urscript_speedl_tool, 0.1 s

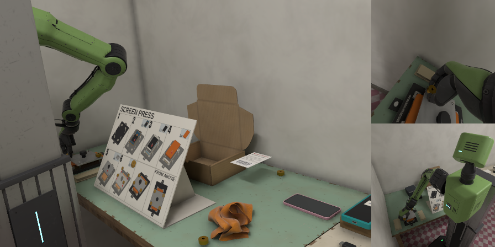R -527 478 1480, 1 100 0, -55 1 83, 18, tips 16 32 123, 24 65 125, 6 64 124, -10 40 64. Base. Camera 528, -3 26 97, 99 10 0

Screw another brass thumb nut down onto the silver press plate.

speedl(in_tool([0.000, 0.000, 0.000, 0.18, 0.12, 1.99]), a=5)
rq_move(251)
set_thumb([0.002, 0.024, -0.012])
set_index([-0.002, -0.015, -0.008])
set_middle([0.000, -0.011, -0.009])
set_ring([0.000, 0.000, 0.000])
set_base([0.000, 0.000, 0.00])
